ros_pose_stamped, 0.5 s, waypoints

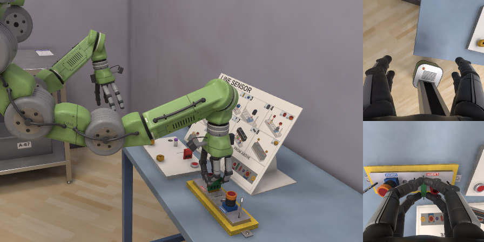R 626 -232 69, 4 0 -100, -14 99 0, 0, tips 19 -5 145, 18 7 145, -18 11 146, -18 -10 146. L 406 337 107, 19 -10 -98, 28 -95 15, 126, tips 18 74 147, 18 -74 147, -18 -74 147, -18 74 147. Base. Camera 231 -1022 598, 31 87 -38, 95 -31 6
right_pose: {position: {x: 0.6263, y: -0.2324, z: 0.0688}, orientation: {x: -0.068, y: 0.997, z: 0.000, w: 0.020}}
right_gripper: {position: 0.0000}
right_thumb: {thumb_x: 0.0193, thumb_y: -0.0053, thumb_z: 0.1445}
right_index: {index_x: 0.0184, index_y: 0.0065, index_z: 0.1448}
right_middle: {middle_x: -0.0184, middle_y: 0.0109, middle_z: 0.1458}
right_ring: {ring_x: -0.0184, ring_y: -0.0104, ring_z: 0.1462}
left_pose: {position: {x: 0.4058, y: 0.3373, z: 0.1066}, orientation: {x: 0.983, y: 0.149, z: 0.087, w: 0.064}}
left_gripper: {position: 0.1261}
left_thumb: {thumb_x: 0.0184, thumb_y: 0.0740, thumb_z: 0.1466}
left_index: {index_x: 0.0184, index_y: -0.0741, index_z: 0.1465}
left_middle: {middle_x: -0.0184, middle_y: -0.0741, middle_z: 0.1465}
left_ring: {ring_x: -0.0184, ring_y: 0.0741, ring_z: 0.1465}
base: {forward: 0.0000, left: 0.0000, turn_left: 0.000}

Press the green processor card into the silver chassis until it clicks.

right_pose: {position: {x: 0.6263, y: -0.2324, z: 0.0548}, orientation: {x: -0.068, y: 0.998, z: 0.001, w: 0.019}}
right_thumb: {thumb_x: 0.0181, thumb_y: 0.0120, thumb_z: 0.1342}
right_index: {index_x: 0.0184, index_y: -0.0206, index_z: 0.1287}
right_middle: {middle_x: -0.0184, middle_y: -0.0220, middle_z: 0.1250}
right_ring: {ring_x: -0.0184, ring_y: 0.0245, ring_z: 0.1242}
left_pose: {position: {x: 0.4059, y: 0.3378, z: 0.1064}, orientation: {x: 0.983, y: 0.149, z: 0.087, w: 0.064}}
base: {forward: -0.0003, left: -0.0001, turn_left: 0.000}
